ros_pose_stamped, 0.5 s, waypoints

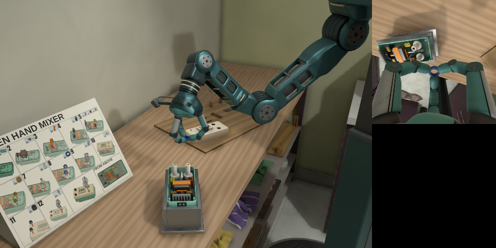R 224 498 184, -2 3 -100, 34 -94 -3, 18, tips 0 -17 136, 15 9 136, -15 9 135. Base. Camera -552 998 702, 75 -49 -45, -55 -84 -1
pose: {position: {x: 0.2243, y: 0.4978, z: 0.1840}, orientation: {x: -0.985, y: -0.174, z: 0.006, w: 0.016}}
gripper: {position: 0.0181}
thumb: {thumb_x: 0.0000, thumb_y: -0.0170, thumb_z: 0.1361}
index: {index_x: 0.0152, index_y: 0.0088, index_z: 0.1358}
middle: {middle_x: -0.0152, middle_y: 0.0088, middle_z: 0.1353}
base: {forward: 0.0000, left: 0.0000, turn_left: 0.000}

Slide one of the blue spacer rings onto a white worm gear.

pose: {position: {x: 0.1775, y: 0.5213, z: 0.1420}, orientation: {x: -0.971, y: -0.240, z: 0.008, w: 0.022}}
gripper: {position: 0.0036}
thumb: {thumb_x: 0.0000, thumb_y: -0.0151, thumb_z: 0.1353}
index: {index_x: 0.0123, index_y: 0.0048, index_z: 0.1338}
middle: {middle_x: -0.0132, middle_y: 0.0058, middle_z: 0.1333}
base: {forward: 0.0000, left: 0.0000, turn_left: -0.001}
